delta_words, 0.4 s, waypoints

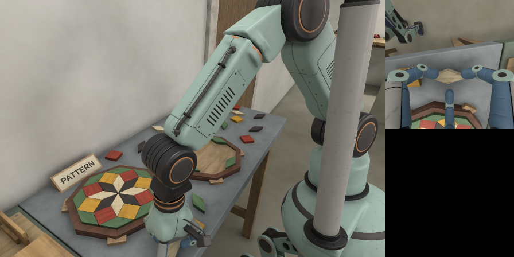R -35 506 341, -1 100 0, -94 -1 -33, 46, tips 0 -31 132, 27 15 132, -27 15 132. Base. Camera 525, 2 49 87, 100 -3 0

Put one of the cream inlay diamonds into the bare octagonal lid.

R down 10 away 4 close 3t500501501i497498499m503498499 B500500500
